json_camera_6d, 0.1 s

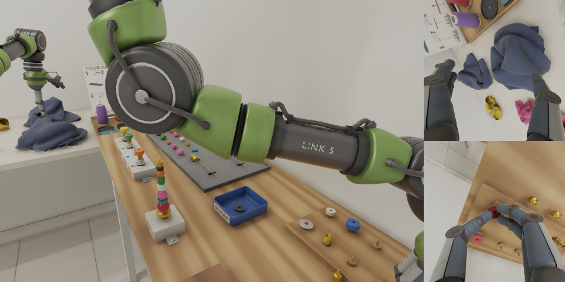R 322 250 386, -1 91 41, -89 -19 41, 8, tips 0 -12 145, 12 13 146, -12 12 146. L -647 -171 1048, -5 53 84, -10 84 -53, 126, tips 0 75 145, 12 -74 147, -12 -74 147. Base. Camera 419, 1 -92 -40
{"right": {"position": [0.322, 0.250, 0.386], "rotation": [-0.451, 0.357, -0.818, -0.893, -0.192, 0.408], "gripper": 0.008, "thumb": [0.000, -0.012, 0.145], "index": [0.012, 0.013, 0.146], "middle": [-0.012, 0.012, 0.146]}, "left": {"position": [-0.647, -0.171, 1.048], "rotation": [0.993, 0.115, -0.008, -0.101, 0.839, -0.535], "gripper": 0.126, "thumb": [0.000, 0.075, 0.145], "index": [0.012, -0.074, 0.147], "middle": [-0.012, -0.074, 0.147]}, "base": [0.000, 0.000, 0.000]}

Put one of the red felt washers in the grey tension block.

{"right": {"position": [0.322, 0.251, 0.386], "rotation": [-0.451, 0.357, -0.818, -0.893, -0.193, 0.408], "gripper": 0.000, "thumb": [0.000, -0.005, 0.142], "index": [0.012, 0.007, 0.144], "middle": [-0.012, 0.006, 0.144]}, "left": {"position": [-0.647, -0.171, 1.048], "rotation": [0.994, 0.113, -0.009, -0.100, 0.839, -0.536], "gripper": 0.126, "thumb": [0.000, 0.075, 0.145], "index": [0.012, -0.074, 0.147], "middle": [-0.012, -0.074, 0.147]}, "base": [0.000, 0.000, 0.000]}
